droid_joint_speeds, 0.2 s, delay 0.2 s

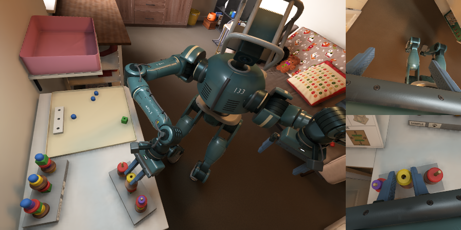R joints 95 18 -92 86 55 -88 -93, 607 -76 182, 61 -21 -77, -32 -95 0, 30. L joints 147 69 -108 121 -54 109 -125, 300 292 320, 0 0 -100, 0 -100 0, 110. Torso joints 297. Base. Camera 753 79 778, -60 -26 -76, -57 80 17

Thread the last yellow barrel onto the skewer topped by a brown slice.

[-0.14, 0.00, -0.08, 0.01, -0.13, 0.09, 0.09, 1.00, 0.00, 0.00, 0.00, 0.00, 0.00, 0.00, 0.00, 0.00, 0.000, 0.000, 0.000, 0.00]
